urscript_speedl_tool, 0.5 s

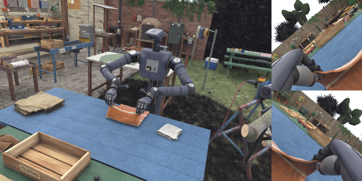R -132 713 1411, -7 88 -47, -14 -48 -87, 0, tips 15 43 125, 22 53 126, 4 49 127, -12 47 121, -28 49 109. L 77 714 1323, -29 88 -39, 53 48 70, 0, tips 15 -40 125, 21 -51 126, 6 -51 126, -12 -47 122, -28 -49 109. Base. Camera 1621, 3 38 93, 100 -9 0

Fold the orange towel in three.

speedl(in_tool([0.015, -0.083, 0.015, -0.22, 0.00, -0.01]), a=5) # right
rq_move(255) # right
set_thumb([0.000, 0.000, 0.000]) # right
set_index([0.000, 0.000, 0.000]) # right
set_middle([0.000, 0.000, 0.000]) # right
set_ring([0.000, 0.000, 0.000]) # right
set_little([0.000, 0.000, 0.000]) # right
speedl(in_tool([0.016, 0.082, 0.014, 0.23, 0.01, -0.01]), a=5) # left
rq_move(255) # left
set_thumb([0.000, 0.000, 0.000]) # left
set_index([0.000, 0.000, 0.000]) # left
set_middle([0.000, 0.000, 0.000]) # left
set_ring([0.000, 0.000, 0.000]) # left
set_little([0.000, 0.000, 0.000]) # left
set_base([0.000, 0.000, 0.000])
